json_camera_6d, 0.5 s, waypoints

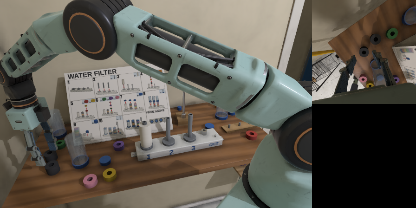R -363 160 641, 5 88 47, 7 -47 88, 62. Base. Camera 1367, -5 -88 -47
{"arm": {"position": [-0.363, 0.160, 0.641], "rotation": [-0.996, 0.013, 0.086, 0.070, -0.470, 0.880], "gripper": 0.062}, "base": [0.000, 0.000, 0.000]}

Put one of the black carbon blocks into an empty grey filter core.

{"arm": {"position": [-0.361, 0.210, 0.668], "rotation": [-0.996, 0.013, 0.086, 0.070, -0.470, 0.880], "gripper": 0.062}, "base": [0.000, 0.000, 0.000]}
